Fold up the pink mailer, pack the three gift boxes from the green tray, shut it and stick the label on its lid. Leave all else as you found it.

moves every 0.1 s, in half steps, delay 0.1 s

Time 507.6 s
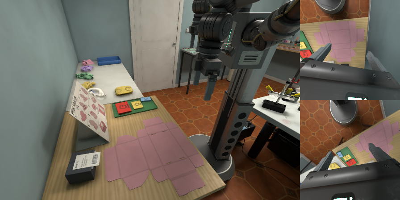C531 R567538466500600500503500400110e562444526 L549556367500600500503500400110e600462341

R500492500 L500490500
hold
hold
hold
hold
hold
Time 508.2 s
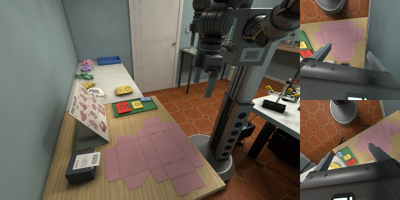C531 R567536466500600500503500400110e562442526 L549554367500600500503500400110e599460341

L500500500
L502502494502502501500
L504506485503504503500
L506512477503506505500e523510485
L508520468503508505500e528514481
L512526463505510507500e536524475
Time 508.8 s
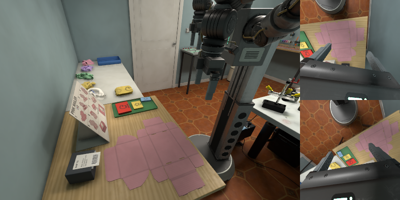C531 R567536466500600500503500400110e562442526 L549556364498600502501502400110e602462338

L516534459508512509500e545536467
L517544457510516510500e550542463
L521556458508518512500e553554463
L523566465508522512500e553564463
L524576473510526513500e552574465
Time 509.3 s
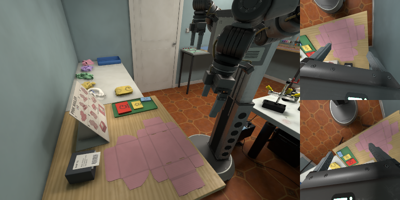C531 R567536466500600500503500400110e562442526 L553566354491599510488508401110e614472330

L524588483509528515500e546582468
L523598498509530515500e538594472
L520608514510532516500e532606477
L515614533511530514500e520618485
L506620556514528511500e503630493
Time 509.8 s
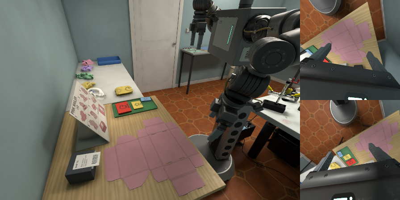C531 R567535466500600500503500400110e562441526 L559590351482596523461514409110e625495322

L496622581514530509500e486638501
L488614601512532507500e466634514
L478604619511538509500e447624524
L476592628508542509500e432608533
L473580632507546511500e420596541
